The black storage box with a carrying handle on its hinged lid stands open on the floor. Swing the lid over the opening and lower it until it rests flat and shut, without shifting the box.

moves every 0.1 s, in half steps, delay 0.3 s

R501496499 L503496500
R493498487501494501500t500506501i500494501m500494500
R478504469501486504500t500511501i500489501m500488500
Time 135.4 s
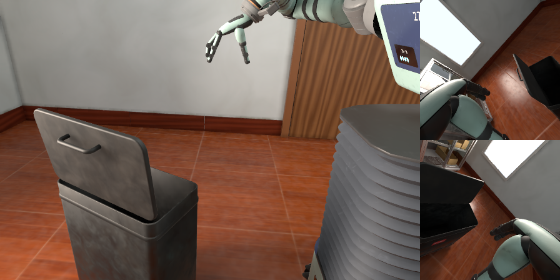C524 R512526444500600500400500508081t513490603i518589604m503590605e568488509 L501487348500600500600500491081t513510603i518411604m503410605e532465275

R463508450503478509500t500511501i500488501m500488500 L501498499
R454510436504472510500t500512500i500489500m500488500
R449510427504468510500t500511500i500489500m500488500
R447510426503468511500t500512500i500489500m500488500
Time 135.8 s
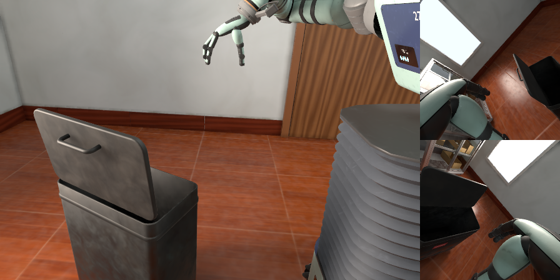C524 R508527439498600501400498501071t513497605i518580606m503582605e564492508 L501487348500600500600500491081t513510603i518411604m503410605e532464275

R449510427503468511500t500512500i500489500m500488500
R447510428503468511500t500505500i500498500m500499500
R446510427503468511500t501515498i500491499m500496499
R446510427503468511500t500501500i500497500m500497500
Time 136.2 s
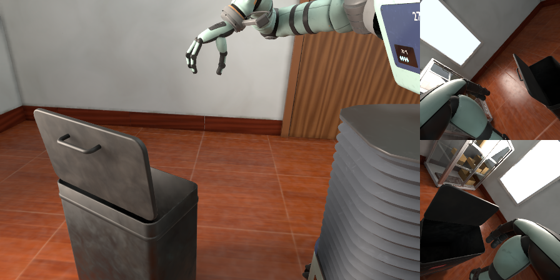C524 R496530424491600503403491478044t513510605i518567606m503567605e550504498 L501487348500600500600500491081t513510603i518411604m503410605e532464275

R447510428504466513500t500503499i500496499m500497499
R447512428504466513500t501513497i500490498m500493499
R447512428503468511500t500499500i500501500m500499500
R447510428503468511500
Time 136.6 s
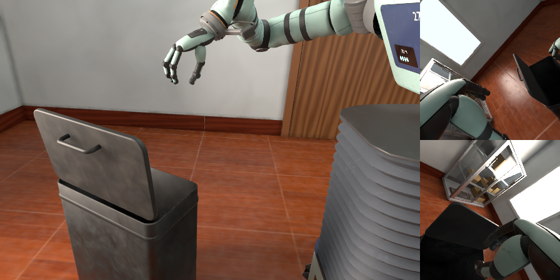C524 R484533407483598502412486454029t513520604i518560605m503562605e540512485 L501487348500600500600500491081t513510603i518411604m503410605e532464275

R449510430503468511500
R447510431501468513500
R450508434501470513500
R454508441501472510500
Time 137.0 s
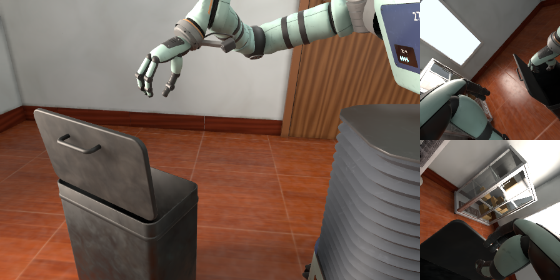C524 R472536391475597500428482434027t513520604i518560605m503560605e533516472 L501487348500600500600500491081t513510603i518411604m503410605e532464275

R464506454501478507500
R474504467501484507500
R485500481500490506500
R496496493
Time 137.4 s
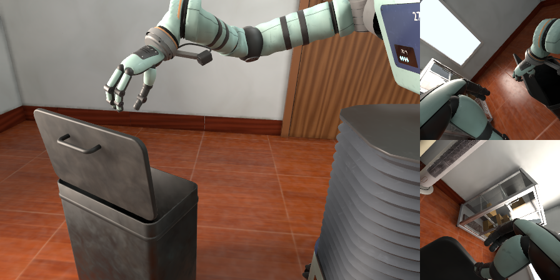C524 R461539377469595496445479419030t513518604i518561605m503561605e528516459 L501487348500600500600500491081t513510603i518411604m503410605e532464275

hold
hold
hold
hold
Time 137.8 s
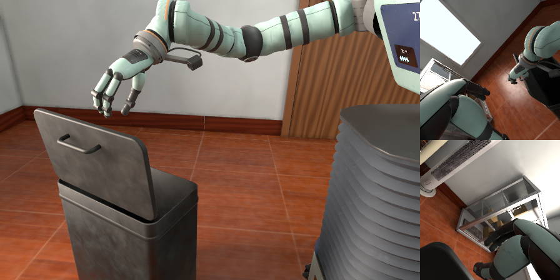C524 R458540373467594494451478416030t513518604i518561605m503561605e526516453 L501487348500600500600500491081t513510603i518411604m503410605e532464275

hold
R503494503
hold
R504494501
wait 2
R503510503
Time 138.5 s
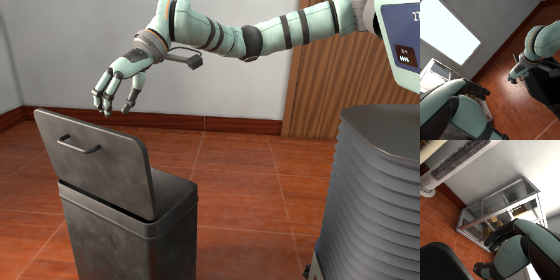C524 R458539373467594494451477416030t513518604i518561605m503561605e526516454 L501487348500600500600500491081t513510603i518411604m503410605e532464275

R506524503
R506536503
R507542504500498500500
R507544504
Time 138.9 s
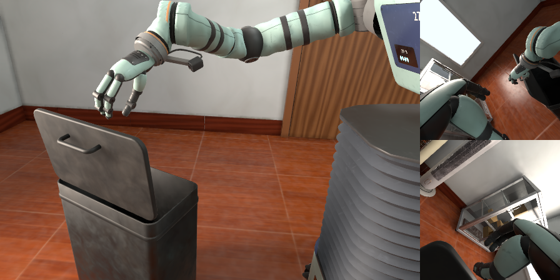C524 R458541374467594494451478416030t513518604i518561605m503561605e527516454 L501487348500600500600500491081t513510603i518411604m503410605e532464275

R506544506
R506536506
R506528506
R508514511497500503500
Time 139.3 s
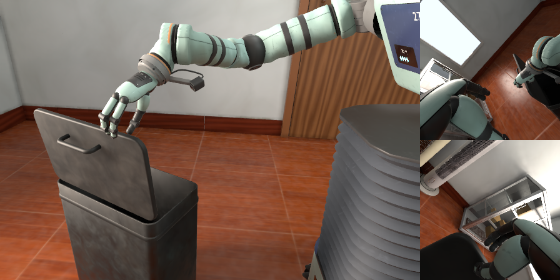C524 R459551374467594494452478415030t513518604i518561605m503561605e529521454 L501487348500600500600500491081t513510603i518411604m503410605e532464275

R515502521493500504500
R521498533487500507500
R525500543484500510500
R530504551483500511500
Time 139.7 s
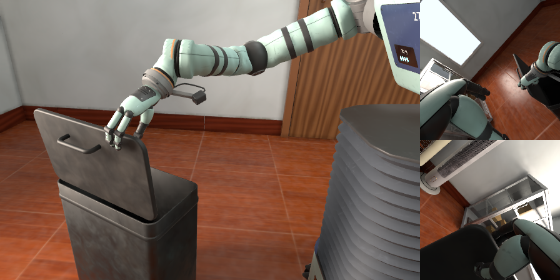C524 R460557376466594492452476416030t513518604i518561605m503561605e531525456 L501487348500600500600500491081t513510603i518411604m503410605e532464275

R535508556479500512500
R535516556479500512500m500498500
R533522554479500512500
R533526551479500512500
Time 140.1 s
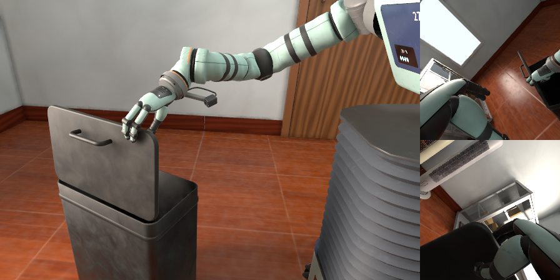C524 R465558386459589481454462420031t513518604i518561605m503562605e539531467 L501487348500600500600500491081t513510603i518411604m503410605e532464275

R532530550479498512500
R529536547479498512500
R528540543479500512500
R526544541479502512500
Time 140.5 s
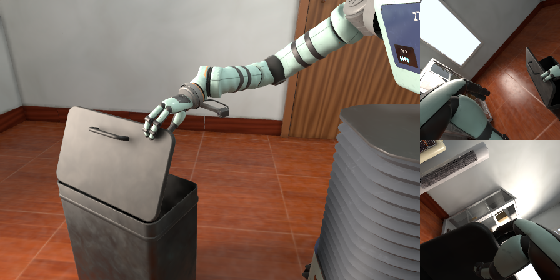C524 R472563397451581467459445427030t513518604i518561605m503560605e552538480 L501487348500600500600500491081t513510603i518411604m503410605e532464275

R523546539479500512500
R522548534477500511500m500501500
R521550530477500511500
R517554526479500512500
